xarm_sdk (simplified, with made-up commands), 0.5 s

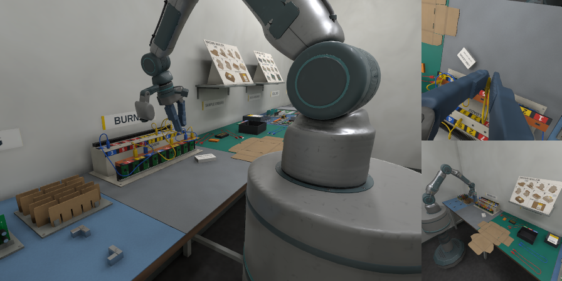R 563 -181 989, -11 -30 -95, 1 95 -30, 8. Base. Camera -19 468 1177, 54 -80 -27, -83 -56 0
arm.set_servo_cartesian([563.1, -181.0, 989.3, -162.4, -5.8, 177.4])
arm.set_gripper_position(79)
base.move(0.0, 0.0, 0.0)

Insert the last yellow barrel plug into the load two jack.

arm.set_servo_cartesian([703.2, -181.2, 1008.5, -176.1, 19.4, 156.4])
arm.set_gripper_position(0)
base.move(0.0, 0.1, 0.0)
